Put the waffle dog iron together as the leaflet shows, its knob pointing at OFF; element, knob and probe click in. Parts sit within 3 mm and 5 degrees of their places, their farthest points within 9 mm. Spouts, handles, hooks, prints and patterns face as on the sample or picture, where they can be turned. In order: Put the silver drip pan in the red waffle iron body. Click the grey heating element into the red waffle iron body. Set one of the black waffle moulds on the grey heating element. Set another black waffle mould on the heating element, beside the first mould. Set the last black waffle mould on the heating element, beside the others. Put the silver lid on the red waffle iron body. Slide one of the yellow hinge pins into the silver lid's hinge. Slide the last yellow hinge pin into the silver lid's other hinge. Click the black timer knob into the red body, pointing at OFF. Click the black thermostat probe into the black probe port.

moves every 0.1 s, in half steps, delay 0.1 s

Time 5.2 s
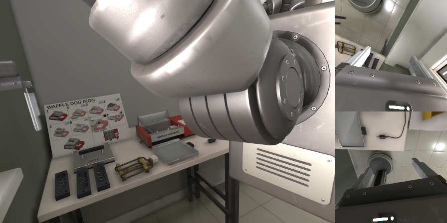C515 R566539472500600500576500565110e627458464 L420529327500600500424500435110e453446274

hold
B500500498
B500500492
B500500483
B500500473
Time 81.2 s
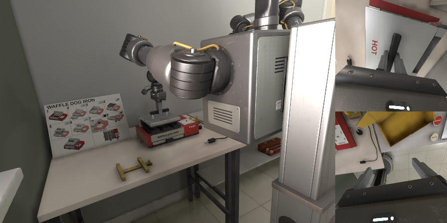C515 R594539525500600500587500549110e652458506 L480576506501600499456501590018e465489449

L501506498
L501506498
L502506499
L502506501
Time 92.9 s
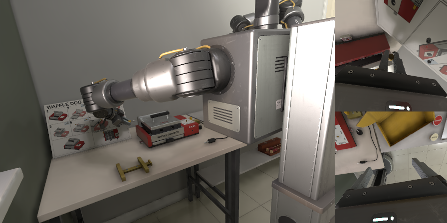C515 R594539525500600500587500549110e652458506 L433589515548561563462450578014e431529417

hold
hold
L500500500
hold
L502500501498500499500
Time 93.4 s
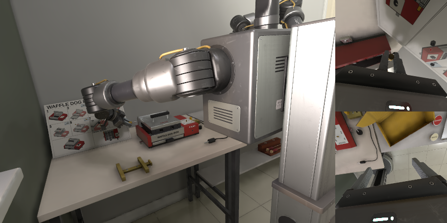C515 R594539525500600500587500549110e652458506 L433591516548561563462450578014e432530417

L504500501
L507498504
L511498505
L511500505
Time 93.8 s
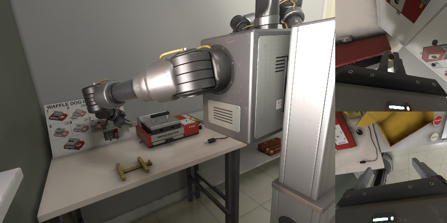C515 R594539525500600500587500549110e652458506 L434591516548562562462450578014e432530418

L511500505
L511500505
L511500505
L513500506
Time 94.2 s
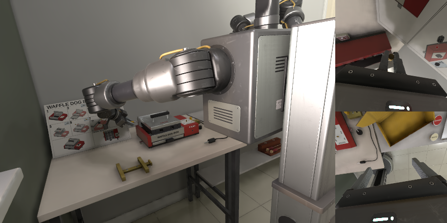C515 R594539525500600500587500549110e652458506 L436590517548562562462450578014e432530418

L515500506
L517500507500500500500
L517500507
L517500507
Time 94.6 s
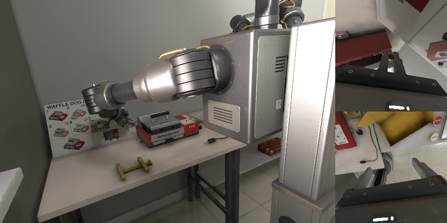C515 R594539525500600500587500549110e652458506 L438590518547562563462450578014e432531418

L517500507
L517500507
L517500507
L517500507
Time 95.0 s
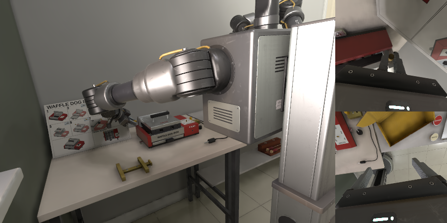C515 R594539525500600500587500549110e652458506 L440590519547562563462450578014e433531418

L517500507
L517500507
hold
hold
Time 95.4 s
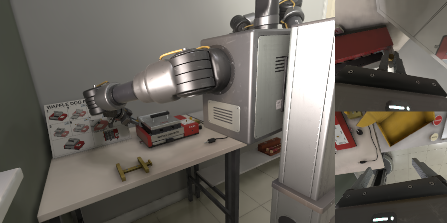C515 R594539525500600500587500549110e652458506 L442590520547562563462450578014e433532419

L506500502
L504500501
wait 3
L500500500500500500500
hold
hold
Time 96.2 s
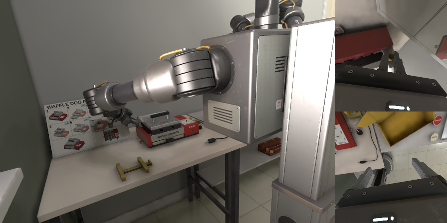C515 R594539525500600500587500549110e652458506 L442590520548562563462450578014e433532419

hold
L500500500500500500514
hold
hold
hold
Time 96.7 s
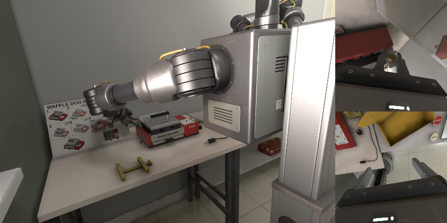C515 R594539525500600500587500549110e652458506 L442590520548562563462450578028e433532419

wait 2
L497494495
L493486488
L484470477
L478454469
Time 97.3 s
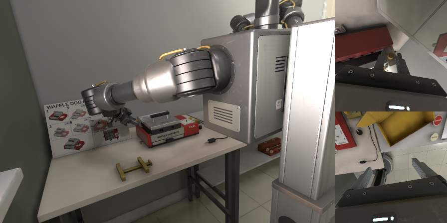C515 R594539525500600500587500549110e652458506 L442589519547562563462450578028e432531417

L481428474
L492410485500500500540
L497398495500502500540
L500408500498502499540
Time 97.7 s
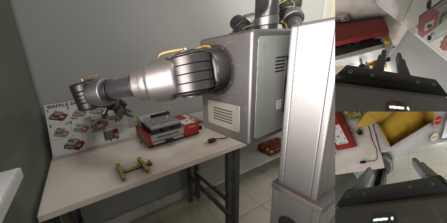C515 R594539525500600500587500549110e652458506 L438575514547562563462450578028e427525411

L501428502500500500540
L502456501500500500532
L499480498
hold
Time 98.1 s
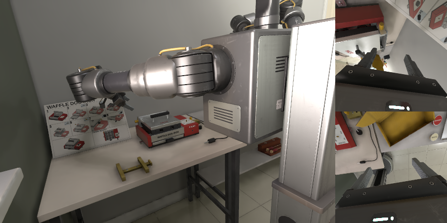C515 R594539525500600500587500549110e652458506 L438560514547562563462450578080e426517411

hold
hold
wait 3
R502498501
R506498502
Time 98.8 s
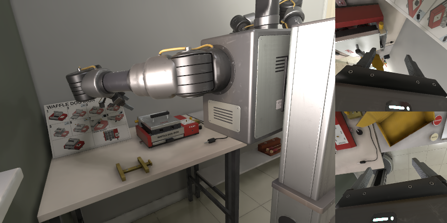C515 R594539525500600500587500549110e652458506 L438560514547562563462450578080e426516411

R513496504502500501500
R519492506
R527490508503500503500e526492483
R531488509503498503500e531492480
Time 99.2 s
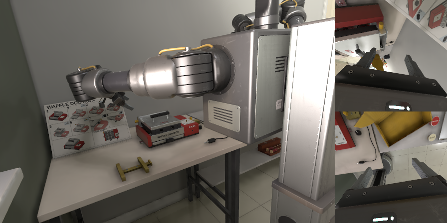C515 R597538526499600501587500549110e655458505 L438560514548562563462450578080e426516411

R539486509503498503500e538494478
R543486508503498503500e543496475
R548486508503498505500e548498470
R552486507503498505500e553502469 L502500501
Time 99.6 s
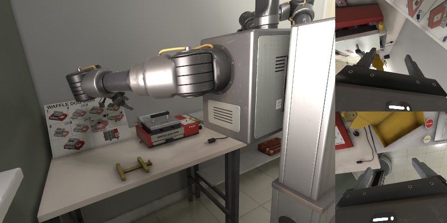C515 R605535528496600503586502550110e663457500 L438560514548562563462450578080e426516411

R555488505504496507500e556506466
R558492502504494507500e561510463
R557496498504494509500e561518462
R556498495503492511500e563524462
